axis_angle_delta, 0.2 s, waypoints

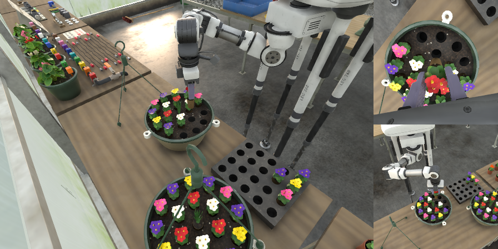R 688 87 1101, -1 0 -100, 26 97 -1, 33. Base. Camera 910 635 1557, -23 -64 -73, -92 39 -5

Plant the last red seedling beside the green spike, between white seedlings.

position: 0.0 0.1 -2.1; gripper: 3.3
base: 0.0 0.0 0.0
